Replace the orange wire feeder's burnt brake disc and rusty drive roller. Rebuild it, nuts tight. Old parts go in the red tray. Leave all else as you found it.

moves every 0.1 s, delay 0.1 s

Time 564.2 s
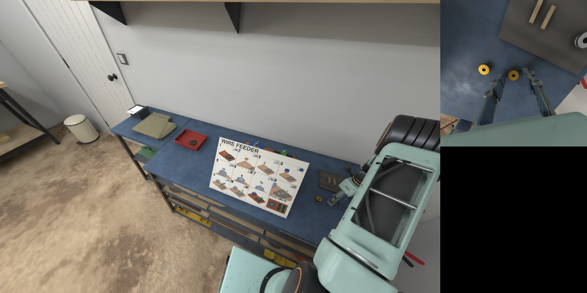C545 R646681333500600500597500525048e593549302

R488466513500504500500
R479471523500507500500
R473478531500510500500
R470483535500511500500
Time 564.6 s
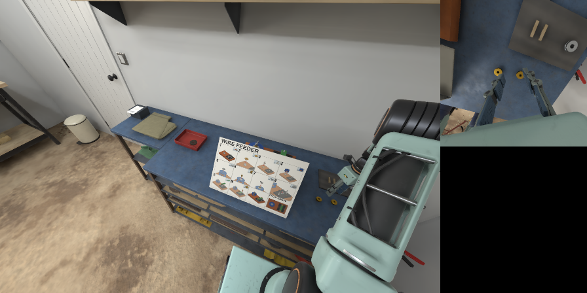C545 R640669340500600500598500518048e586542303

R469485536500511501500
R468484536500511501500e472499515
R469485535500511500500
R468485536500511500500
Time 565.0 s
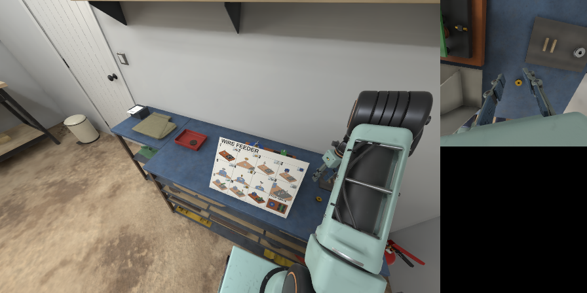C545 R624661358500600500600500498048e571540310

R468485536500512500500
R468485536500512500500
R468485536500511501500
R469485535500511501500
